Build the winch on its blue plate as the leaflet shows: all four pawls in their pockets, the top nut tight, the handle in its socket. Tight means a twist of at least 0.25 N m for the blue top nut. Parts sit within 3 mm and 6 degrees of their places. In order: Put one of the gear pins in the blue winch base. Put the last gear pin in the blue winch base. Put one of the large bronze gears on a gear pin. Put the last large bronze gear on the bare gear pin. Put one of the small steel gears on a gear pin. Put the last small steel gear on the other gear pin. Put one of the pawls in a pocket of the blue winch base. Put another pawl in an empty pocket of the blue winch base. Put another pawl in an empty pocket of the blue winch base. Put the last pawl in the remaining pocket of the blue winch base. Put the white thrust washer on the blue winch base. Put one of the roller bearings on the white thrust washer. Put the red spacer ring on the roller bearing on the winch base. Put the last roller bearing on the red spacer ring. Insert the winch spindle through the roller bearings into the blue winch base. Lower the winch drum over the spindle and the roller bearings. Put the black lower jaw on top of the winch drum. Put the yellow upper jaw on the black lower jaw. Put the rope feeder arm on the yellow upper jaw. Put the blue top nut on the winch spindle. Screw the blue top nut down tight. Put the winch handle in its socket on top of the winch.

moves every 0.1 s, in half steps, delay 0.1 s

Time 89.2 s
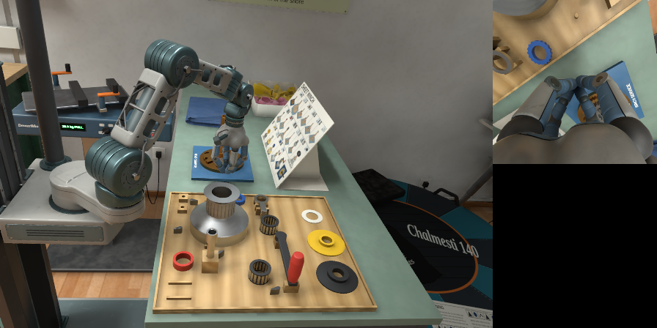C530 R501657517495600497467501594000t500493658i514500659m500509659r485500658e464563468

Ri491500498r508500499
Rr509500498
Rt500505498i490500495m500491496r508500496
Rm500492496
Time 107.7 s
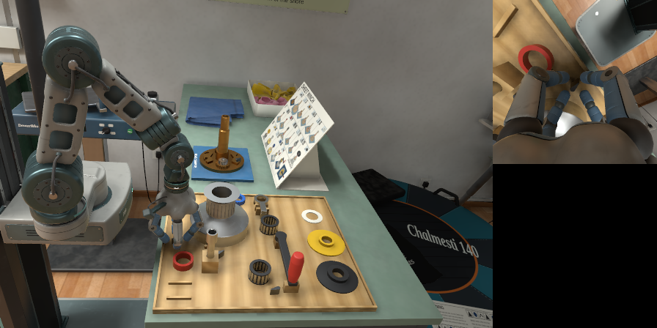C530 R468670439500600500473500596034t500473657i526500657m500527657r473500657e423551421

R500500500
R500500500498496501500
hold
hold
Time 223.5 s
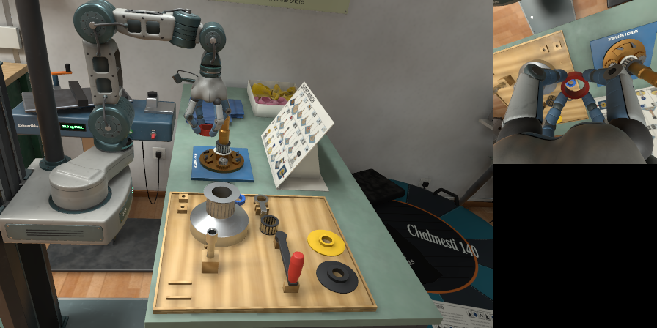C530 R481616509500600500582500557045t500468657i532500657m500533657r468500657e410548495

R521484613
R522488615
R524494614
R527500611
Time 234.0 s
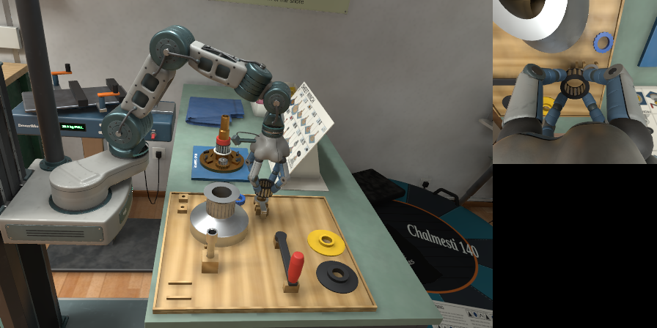C530 R525643478501600500564500577048t500467657i533500658m500534657r466500657e457557485

R460452594
R460452594
R460450594e457494536
R459450595
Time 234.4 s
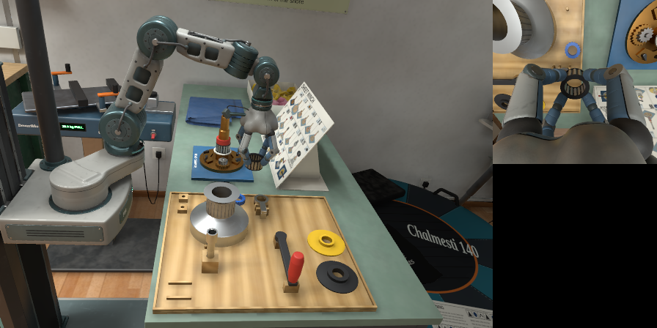C530 R516632500501600500564500577048t500467657i533500658m500534657r466500657e445553495

R458450593
R460450592
R460450592
R459450595
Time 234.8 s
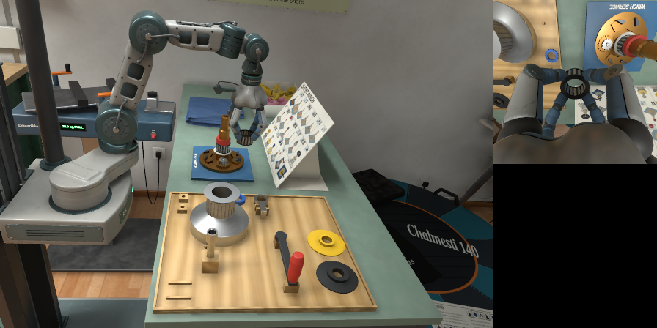C530 R507621520501600500564500577048t500467657i533500658m500534657r466500657e437552501

R458452593
R458456593
R458464593
R459480590
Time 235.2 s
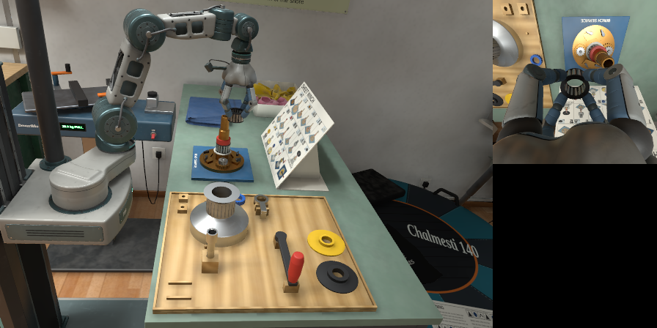C530 R499613537500600500564500577048t500467657i533500658m500534657r466500657e435553505

R461496580
R471514554
R482524530
R493520510
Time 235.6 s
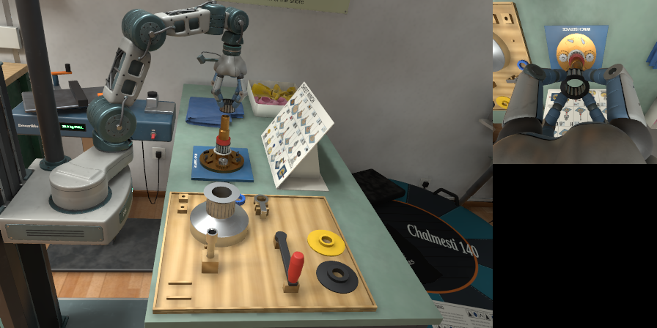C530 R492614552500600500564500577048t500467657i533500658m500534657r466500657e433554511

hold
hold
hold
hold
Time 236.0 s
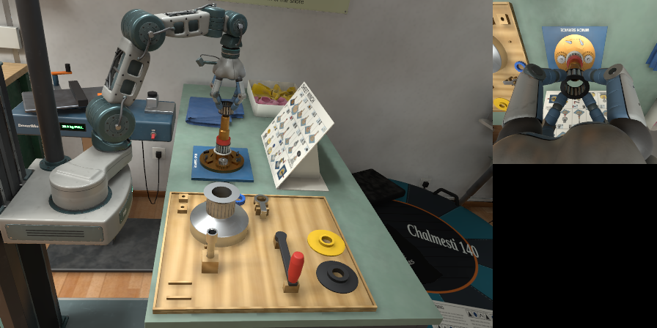C530 R492615552500600500564500577048t500467657i533500658m500534657r466500657e433554511

R500516500
R499536498e494504507
R497556499m500481492
R498564501
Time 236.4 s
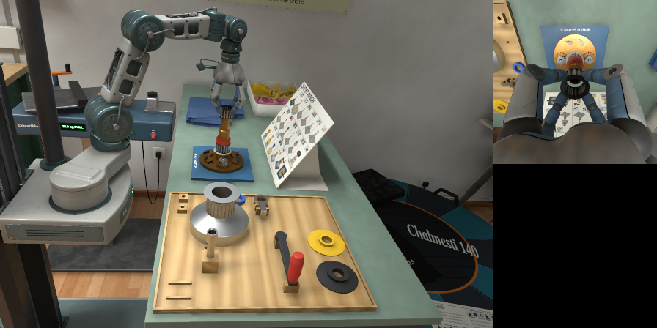C530 R492620552500600500564500577048t500467657i533500658m500534657r466500657e432554512

R500558500
R501544497
R497538499
R498538501
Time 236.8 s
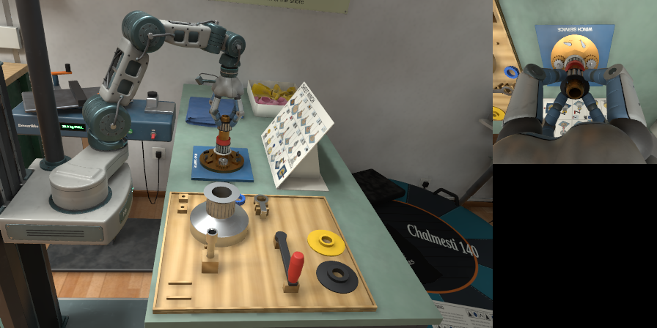C530 R492632552500600500564500577048t500467657i533500658m500534657r466500657e432555513

R500540500
R500538500
R499524498
hold
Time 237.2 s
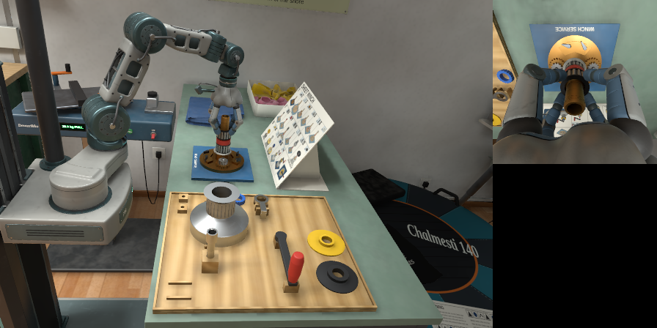C530 R492640552500600500564500577048t500467657i533500658m500534657r466500657e433556514

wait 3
Rt500506498i490500497m500490497r510500497
Rt500501500i499500500m500501500r499500500
Rt500498500i502500500m500502500r498500500
Rt500496500i504500500m500504500r496500500
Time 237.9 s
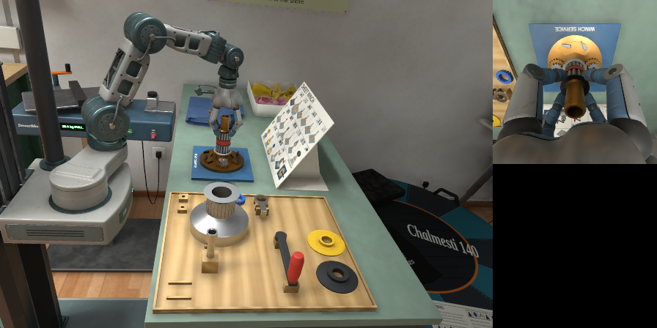C530 R492640552500600500564500577051t500466657i534500658m500536657r464500658e433556514

Rt500496500i504500500m500503500r496500500
Rt500497500m500503500
R500500500t500497500i503500500m500501500
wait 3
R500474500
